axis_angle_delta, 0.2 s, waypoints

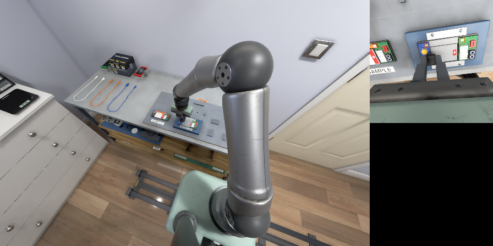R 398 338 68, 0 0 -100, -4 -100 0, 17. Base. Camera -3 174 707, 50 18 -85, 34 -94 0

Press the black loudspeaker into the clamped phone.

position: -0.8 1.2 -0.8; rotation: 0.00 0.00 1.00 3.0; gripper: 0.0
base: 0.0 0.0 0.0
